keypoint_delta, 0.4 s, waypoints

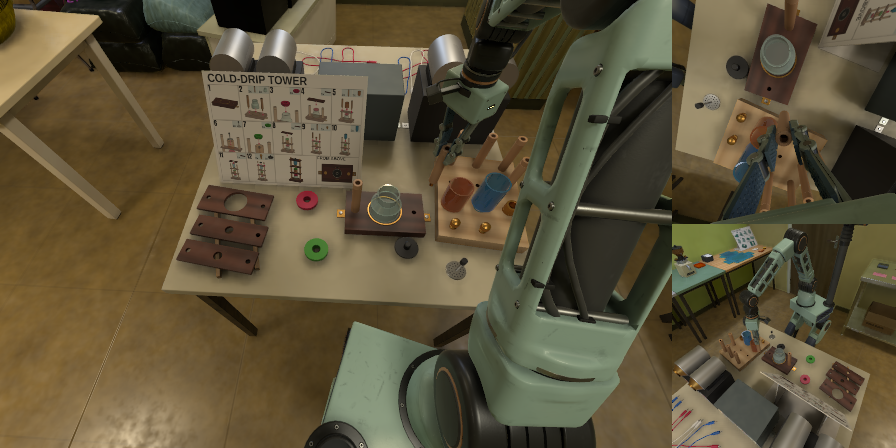R 251 500 490, 0 100 0, -52 0 85, 21. Base. Camera 696, 0 86 51, 100 0 0

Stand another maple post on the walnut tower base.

R460530449489500516511500480 B500500500
